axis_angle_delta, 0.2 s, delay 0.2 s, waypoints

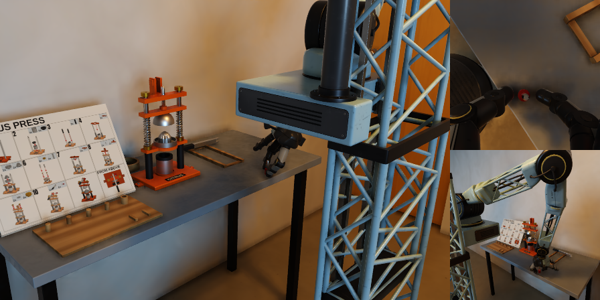R 426 -214 27, 32 33 -89, 80 -60 6, 32, tips 0 -29 176, 30 123 159, 0 26 178, -30 124 157. Base. Camera -520 963 629, 66 -67 -34, -71 -71 1

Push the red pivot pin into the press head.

position: 0.0 0.1 -0.4; rotation: -0.96 -0.03 -0.27 0.2; gripper: 3.3; thumb: 0.0 0.0 0.0; index: 0.0 0.2 -0.1; middle: 0.0 0.0 0.0; ring: 0.0 0.1 0.0
base: 0.0 0.0 0.0
